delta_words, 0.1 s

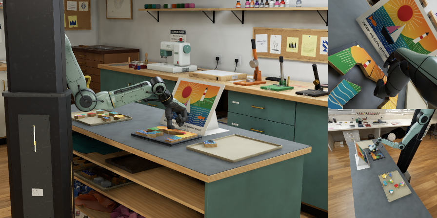R 68 562 2320, 18 98 -11, 58 -1 81, 28, tips 22 24 129, 22 88 130, 8 53 90, -13 48 79. Base. Camera 599, 0 20 98, 100 0 0

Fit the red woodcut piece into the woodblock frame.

R up 3 tipaway 0 open 1t500500500i500500500m500500500r500500499 B500500500
